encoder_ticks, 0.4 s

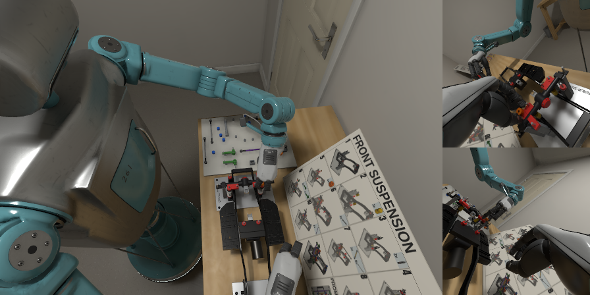R joints 29 31 -2 98 88 -70 -59, 529 -206 146, 35 44 -82, 29 78 55, 12, tips 15 33 124, 21 60 125, 4 60 125. L joints 66 16 -55 83 82 -80 -43, 484 -4 115, 1 -3 -100, 11 99 -3, 0, tips 3 -36 124, 27 -56 126, 7 -45 70. Torso joints 324. Base. Camera 405 -289 732, -6 55 -83, 100 3 -6
2373,2399,2025,3162,3049,1247,1379,12,15,33,124,21,60,125,4,60,125,2795,2228,1423,2988,2977,1143,1560,0,3,-36,124,27,-56,126,7,-45,70,324,0,0,2048

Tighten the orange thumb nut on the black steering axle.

2373,2400,2025,3162,3049,1247,1379,12,15,33,124,22,60,125,4,60,125,2796,2228,1423,2988,2977,1144,1560,8,17,-32,125,16,-63,127,7,-45,70,324,0,0,2048
